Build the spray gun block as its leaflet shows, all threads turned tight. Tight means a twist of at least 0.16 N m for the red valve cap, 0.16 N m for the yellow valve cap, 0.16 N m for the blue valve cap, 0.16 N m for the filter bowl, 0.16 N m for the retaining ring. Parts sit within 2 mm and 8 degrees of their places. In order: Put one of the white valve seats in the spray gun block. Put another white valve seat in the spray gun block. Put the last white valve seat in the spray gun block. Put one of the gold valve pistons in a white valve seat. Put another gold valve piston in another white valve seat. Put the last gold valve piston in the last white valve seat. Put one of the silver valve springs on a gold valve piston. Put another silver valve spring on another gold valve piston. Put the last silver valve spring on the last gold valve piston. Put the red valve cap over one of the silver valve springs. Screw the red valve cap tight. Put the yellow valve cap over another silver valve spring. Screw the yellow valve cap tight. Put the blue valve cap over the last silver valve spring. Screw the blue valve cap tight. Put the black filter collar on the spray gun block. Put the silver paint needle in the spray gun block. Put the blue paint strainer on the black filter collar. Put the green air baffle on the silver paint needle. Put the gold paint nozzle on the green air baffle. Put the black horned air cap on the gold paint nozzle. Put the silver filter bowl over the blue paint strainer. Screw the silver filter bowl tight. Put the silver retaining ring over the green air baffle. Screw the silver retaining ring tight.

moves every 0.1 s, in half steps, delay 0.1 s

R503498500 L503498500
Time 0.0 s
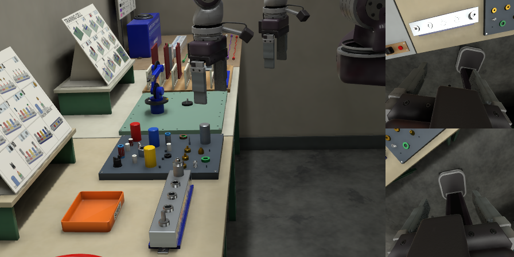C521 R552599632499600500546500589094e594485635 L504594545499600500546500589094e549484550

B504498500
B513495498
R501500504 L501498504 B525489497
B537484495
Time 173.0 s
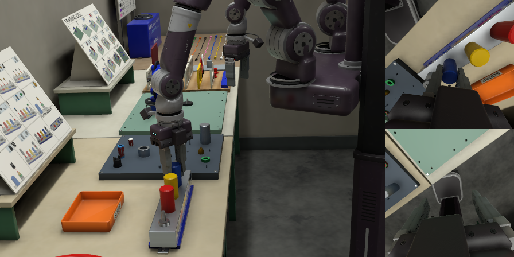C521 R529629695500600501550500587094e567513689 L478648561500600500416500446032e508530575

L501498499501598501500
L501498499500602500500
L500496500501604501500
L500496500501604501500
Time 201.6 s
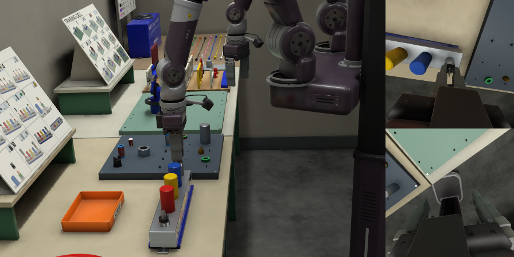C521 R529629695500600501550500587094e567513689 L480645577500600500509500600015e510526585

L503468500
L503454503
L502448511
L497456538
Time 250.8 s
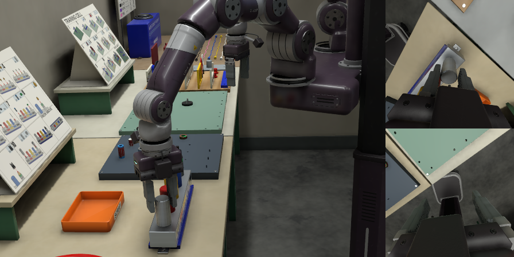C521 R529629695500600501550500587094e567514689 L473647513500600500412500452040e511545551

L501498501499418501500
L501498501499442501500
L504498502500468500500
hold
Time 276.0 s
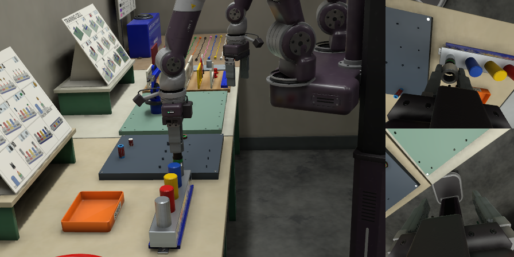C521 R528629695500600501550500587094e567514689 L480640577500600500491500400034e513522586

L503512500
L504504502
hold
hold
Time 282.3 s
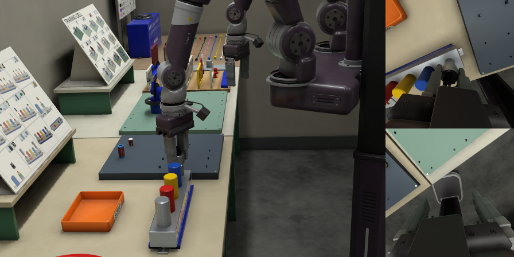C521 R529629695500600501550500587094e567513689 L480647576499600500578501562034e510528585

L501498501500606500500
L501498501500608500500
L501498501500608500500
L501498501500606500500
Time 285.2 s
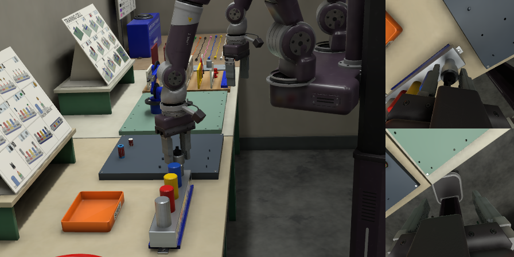C521 R529629695500600501550500587094e567513689 L480647576499600500567501574043e510528585

L504498502500396500500
L501498501501396499500
L501498501501396499500
L503498500500396500500
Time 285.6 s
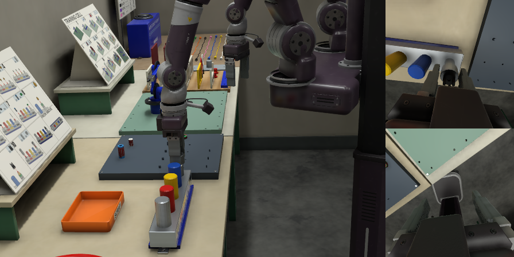C521 R529629695500600501550500587094e567513689 L480647577499600500505500600043e509528585

L503498500500396500500
L503498500500396500500
L503498500500396500500
L504498502500396500500
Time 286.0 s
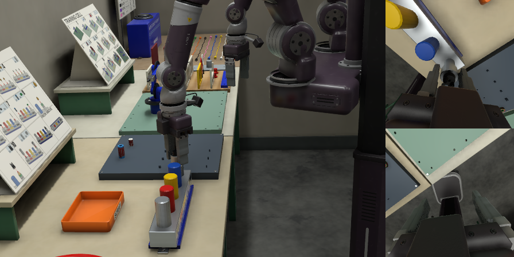C521 R529629695500600501550500587094e567513689 L480647576500600500434499575043e509528585

L501498501500396500500
L501498501499396501500
L503496500499396501500
L504496502500400500500
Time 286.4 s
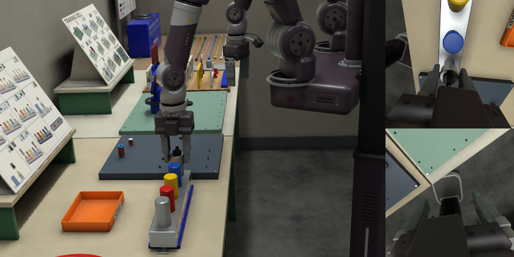C521 R529629695500600501550500587094e567513689 L480647576499600500400499507043e509528585

L503498500500418500500
L503498500500442500500
L503498500501468501500
hold
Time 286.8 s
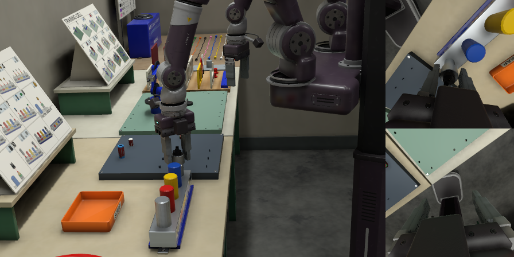C521 R529629695500600501550500587094e567513689 L480647576500600500414500449043e509527585

hold
L503498503500502500460
L501498501500500500460
L503498500499500501465
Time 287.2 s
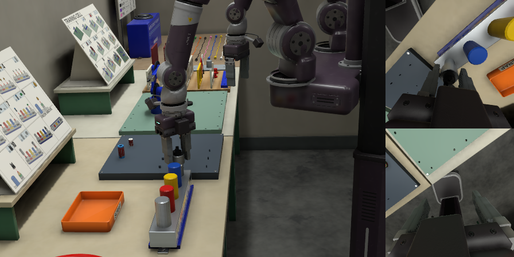C521 R529629695500600501550500587094e567513689 L480647577499600501416500445035e509527585

hold
L503498500500506500500
L503498500500530500500
L503498500500560500500
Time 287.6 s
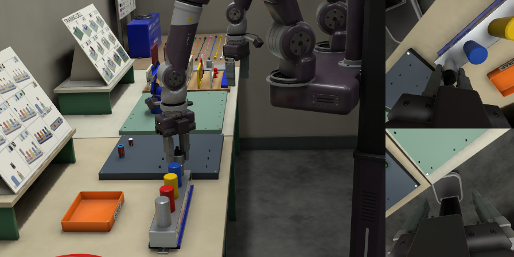C521 R529629695500600501550500587094e567513689 L480647577499600501416499446034e509527585

L503498500499584501500
L503498500499596501500
L503498500500602500500
L503498500499606501500
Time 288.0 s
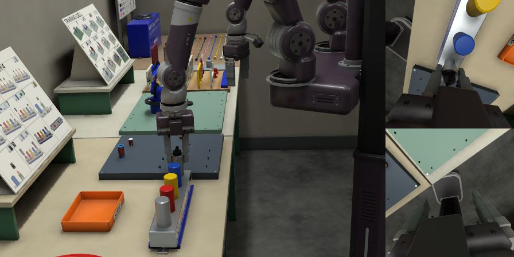C521 R529629695500600501550500587094e567513689 L480647577499600501400499499034e509527585

L503498500499606501500
L503498500500604500500
L503496500499604501500
L501496501499604501500
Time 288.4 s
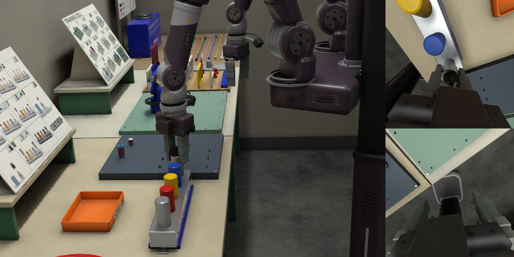C521 R529629695500600501550500587094e567513689 L480647577500600500428499570034e509528585

L501496501500604500500
L501496501501606501500
L503496500501604501500
L503496500501604501500
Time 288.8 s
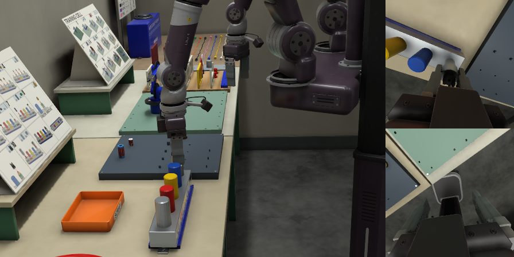C521 R529629695500600501550500587094e567513689 L480647576500600500498500600034e509528585

L501496501501604501500
L501496501501604501500
L501496501501604501500
L501496501500604500500
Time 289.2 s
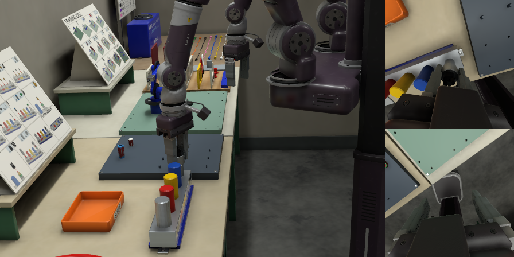C521 R529629695500600501550500587094e567513689 L480648576499600500575501566034e509528585

L501496501500604500500
L501496501501606501500e507500499
L503496500500606500500
L503496500500604500500
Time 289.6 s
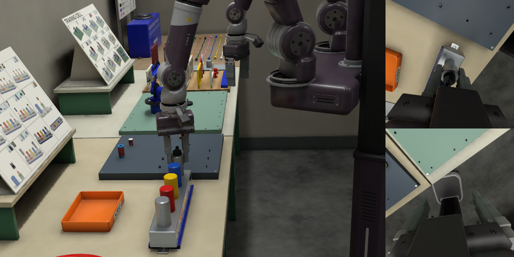C521 R529629695500600501550500587094e567514689 L480648576499600500600501495034e510528585

L503496500500604500500
L503496500500602500500
L503496500500584500500
L503496500500560500500
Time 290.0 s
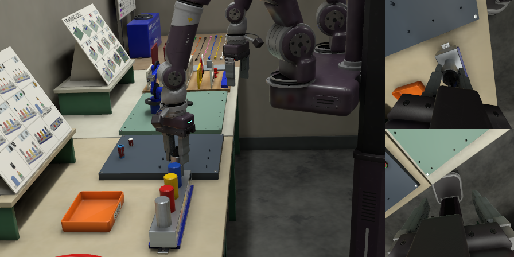C521 R529629695500600501550500587094e567514689 L480648576499600500575501434034e510528585

L503496500500532500500
hold
L503496500500502500500
hold
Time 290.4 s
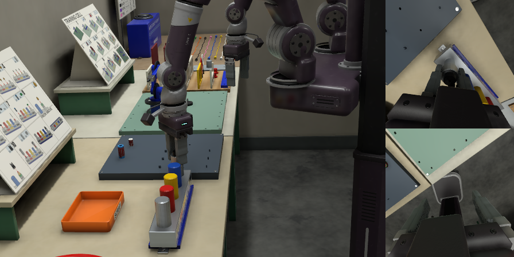C521 R529629695500600501550500587094e567514689 L480648576499600500554500416034e510528585

hold
L503496500500500500510
L503496500500500500509
L503496500500494500500
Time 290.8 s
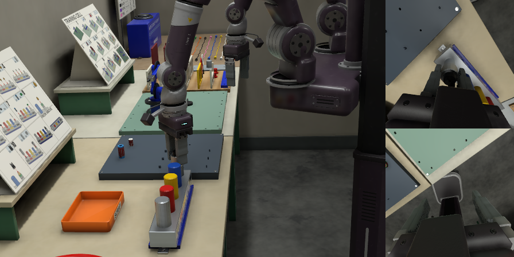C521 R529629695500600501550500587094e567514689 L480648576499600500554501416044e510528585

L504498502500470500500
L503498503500440500500
L501498501500416500500
L503498500500404500500
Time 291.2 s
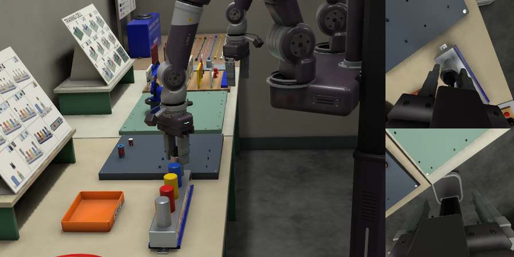C521 R529629695500600501550500587094e567514689 L480647577499600500571501430043e510528585

L503498500500398500500
L503498500500396500500
L503498500500394500500
L504498502500396500500
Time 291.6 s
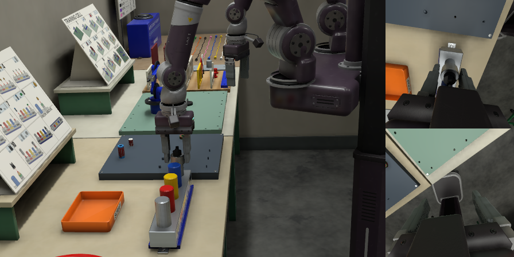C521 R529629695500600501550500587094e567514689 L480647576499600500600501505043e510528585

L504498502500396500500
L501496501500396500500
L501496501500394500500
L503498500500396500500
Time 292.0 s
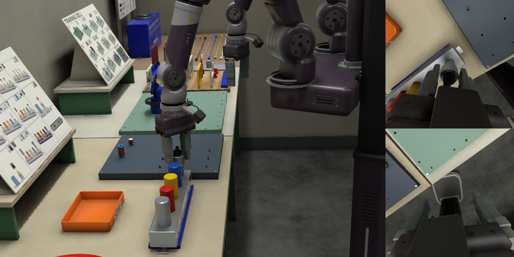C521 R529629695500600501550500587094e567514689 L480647577499600500574501567043e510528585

L503498500500396500500
L503498500500396500500
L503498500500396500500
L503498500500396500500
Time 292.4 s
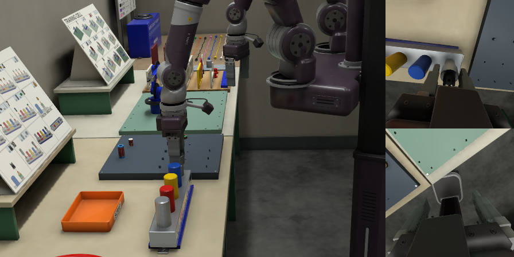C521 R529629695500600501550500587094e567514689 L480647576499600500507500600043e510528585

L503498500501396501500
L503498503501396501500
L503498503500396500500
L503498500500396500500
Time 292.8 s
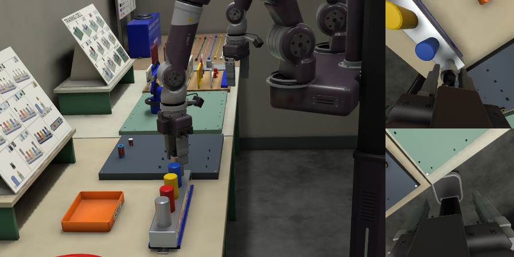C521 R529629695500600501550500587094e567514689 L480647577499600500428499569043e509528585

L503498500500396500500
L503498500500396500500
L503498500501396501500
L503498500501400501500
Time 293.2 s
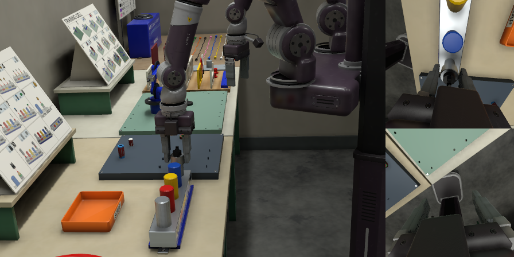C521 R529629695500600501550500587094e567514689 L480647576499600500400499509043e509528585

L504498502500416500500
L501496501500440500500
L501496501500468500500
hold
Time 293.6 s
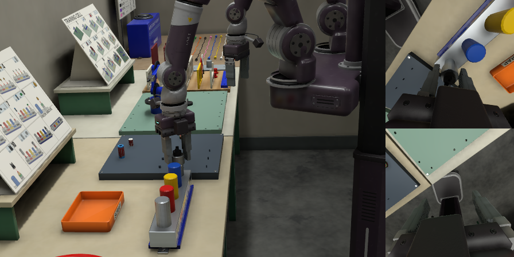C521 R529629695500600501550500587094e567514689 L480647576499600500413499450043e509528585

hold
L503498500500500500460
L503498500500500500460
L503498500499500501460
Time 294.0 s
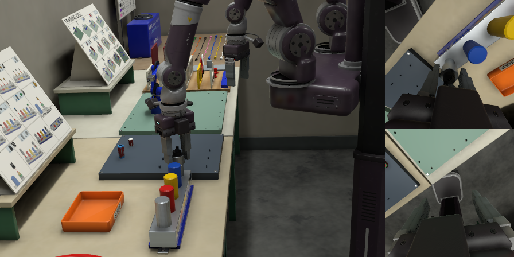C521 R529629695500600501550500587094e567514689 L480647576499600500416500446043e509527585

L503498500499500501490
L503498500500506500490
L503498500500530500490
L503498500499558501500
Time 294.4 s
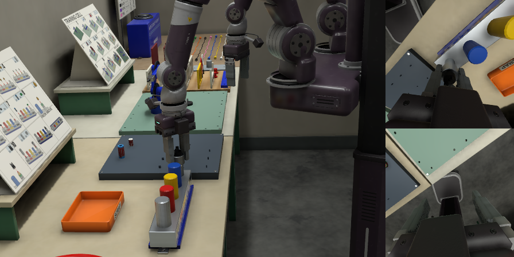C521 R529629695500600501550500587094e567514689 L480647577499600500414500450034e509527585

L501498501500582500500
L501498501500598500500
L503498500501604501500
L503498500501604501500
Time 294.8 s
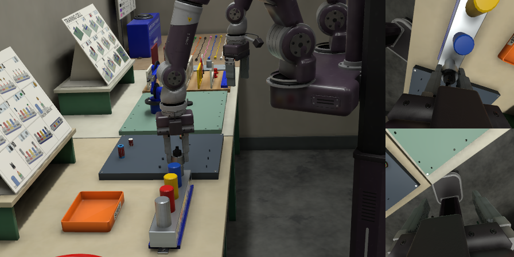C521 R529629695500600501550500587094e567514689 L480647576499600500401499510034e509528585

L503498500499604501500
L503498500499604501500
L501498501501604501500
L501498501501604501500
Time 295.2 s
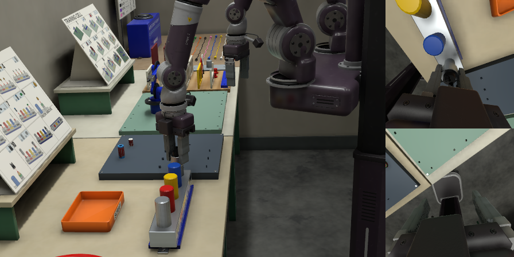C521 R529629695500600501550500587094e567514689 L480647576499600500429499570034e509528585

L501498501501606501500
L501498501501604501500
L503498500501604501500
L503498500501604501500
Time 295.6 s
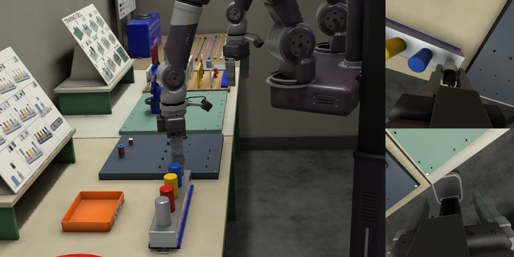C521 R529629695500600501550500587094e567514689 L480647576500600500498500600034e509528585

L501498501501604501500
L501498501501604501500
L501498501501606501500
L503498500500604500500
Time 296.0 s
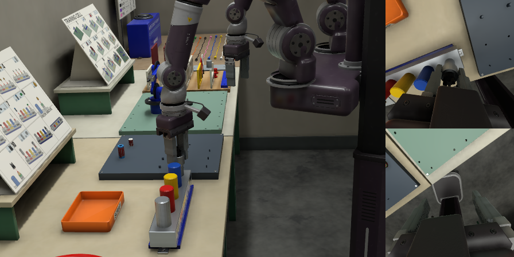C521 R529629695500600501550500587094e567514689 L480647576499600500569501573034e509528585

L503496500500604500500
L503496500500604500500
L503496500500606500500
L503496500500606500500
